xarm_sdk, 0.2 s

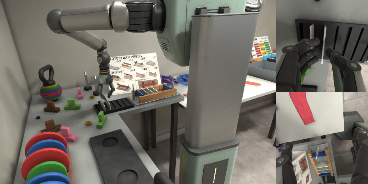R 453 -305 261, 1 0 -100, -100 -2 -1, 126, tips 0 -75 145, 23 74 147, 0 74 147, -23 74 147. L 411 373 88, 0 5 -100, 16 -99 -5, 13, tips 0 16 145, 23 -14 147, 0 -14 146, -23 -14 146. Base. Camera -643 432 548, 89 -22 -39, -26 -96 -4
right.set_servo_cartesian([453.0, -304.5, 261.4, -179.6, 0.1, -88.7])
right.set_gripper_position(850)
right.move_thumb(0.0, -75.3, 145.1)
right.move_index(23.0, 73.7, 146.7)
right.move_middle(0.0, 73.7, 146.7)
right.move_ring(-23.0, 73.7, 146.7)
left.set_servo_cartesian([410.9, 373.3, 88.0, -177.2, -0.3, 9.3])
left.set_gripper_position(85)
left.move_thumb(0.0, 16.2, 145.1)
left.move_index(23.0, -14.0, 146.6)
left.move_middle(0.0, -14.0, 146.3)
left.move_ring(-23.0, -14.3, 146.4)
base.move(0.0, 0.0, 0.0)

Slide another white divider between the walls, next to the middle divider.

right.set_servo_cartesian([453.5, -304.8, 261.3, -179.7, 0.1, -88.7])
right.move_index(23.0, 73.6, 146.8)
right.move_middle(0.0, 73.6, 146.8)
right.move_ring(-23.0, 73.6, 146.8)
left.set_servo_cartesian([412.6, 371.0, 70.3, -176.8, -0.3, 9.2])
left.set_gripper_position(86)
left.move_thumb(0.0, 15.9, 145.2)
left.move_index(23.0, -13.7, 146.7)
left.move_middle(0.0, -13.8, 146.3)
left.move_ring(-23.0, -13.7, 146.5)
base.move(-0.1, 0.1, 0.0)
